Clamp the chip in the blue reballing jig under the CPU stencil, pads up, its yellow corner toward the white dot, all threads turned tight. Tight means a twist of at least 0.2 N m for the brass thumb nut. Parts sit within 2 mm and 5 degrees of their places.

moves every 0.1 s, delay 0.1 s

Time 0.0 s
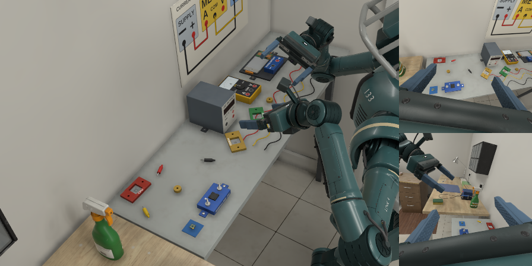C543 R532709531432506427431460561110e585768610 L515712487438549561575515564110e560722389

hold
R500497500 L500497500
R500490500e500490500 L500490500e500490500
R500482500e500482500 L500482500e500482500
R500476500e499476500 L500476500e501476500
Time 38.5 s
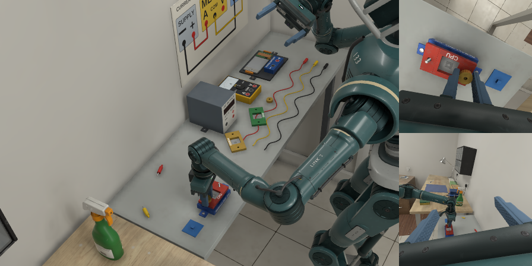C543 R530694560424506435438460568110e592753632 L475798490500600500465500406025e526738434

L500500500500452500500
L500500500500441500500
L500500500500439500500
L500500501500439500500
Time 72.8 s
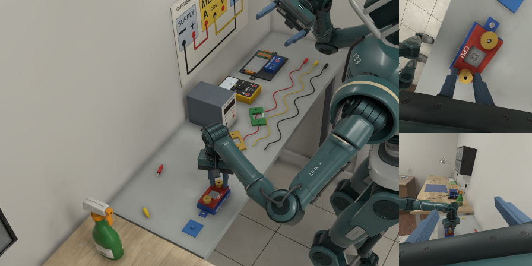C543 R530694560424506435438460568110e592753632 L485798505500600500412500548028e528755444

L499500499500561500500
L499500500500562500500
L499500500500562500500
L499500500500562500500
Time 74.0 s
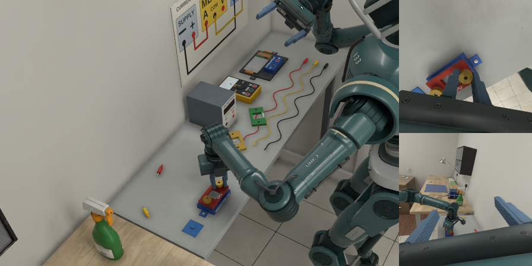C543 R530694560424506435438460568110e592753632 L484798505500600500600500495025e523743440

L500500501501562500500
L500500501501562500500
L501500501500561500500
L501500501500561500500
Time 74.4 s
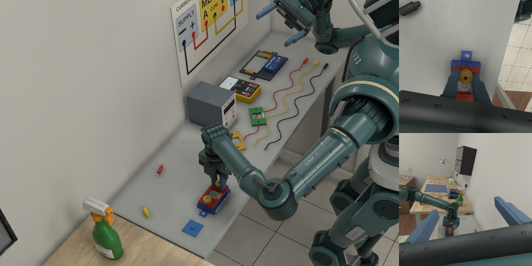C543 R530694560424506435438460568110e592753632 L484798505500600500559500419025e522740440

L501500501500562500500
L501500501500562499500
L501500500500562499500
L501500500500558500500
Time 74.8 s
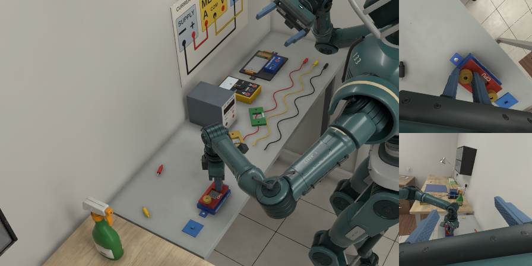C543 R530694560424506435438460568110e592753632 L484798505500600500473500404025e522738440

L501500500500537500500
hold
hold
hold
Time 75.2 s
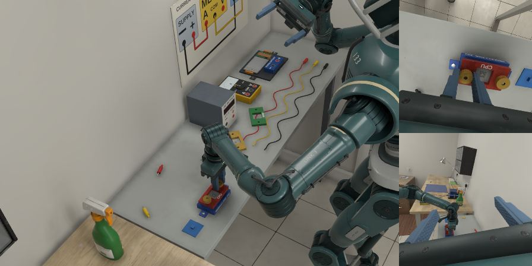C543 R530694560424506435438460568110e592753632 L484798505500600500444500417025e521738440

L501500500500475500510
L501500500500450500506
L501500500500439500500
L500500500500439500500
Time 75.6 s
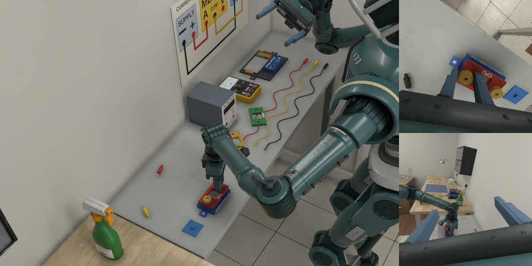C543 R530694560424506435438460568110e592753632 L485798505500600500498500400031e522739440

L500500500500439500500
L499500500500438500500
L500500499500438500500
L500500500500439500500
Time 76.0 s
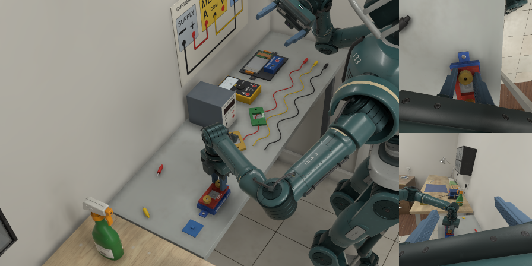C543 R530694560424506435438460568110e592753632 L484798505500600500576500436031e523741440

L500500500500439500500e503509502
L500500500500439500500
L500500500500438500500
L500500500500438500500
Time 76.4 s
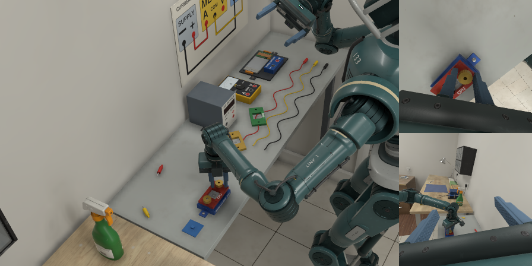C543 R530694560424506435438460568110e592753632 L485798505500600500598500519031e524744441

L500500500500438500500
L500500500500439500500
L500499500499439500500
L500500500499439500500
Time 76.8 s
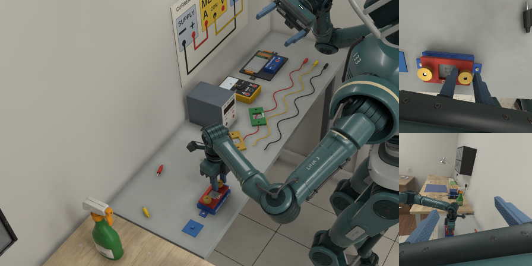C543 R530694560424506435438460568110e592753632 L485798505500600500546500589031e525747441

L500500500500439500500
L500500500500438500500
L500500500500438500500
L500500500500438500500
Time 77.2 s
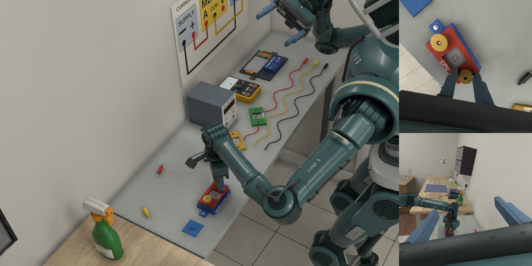C543 R530694560424506435438460568110e592753632 L485798505500600501459499591031e526751443

L500500500500439500500e505513506
L500500501500439500500
L499500500499439500500
L500500500500447500488
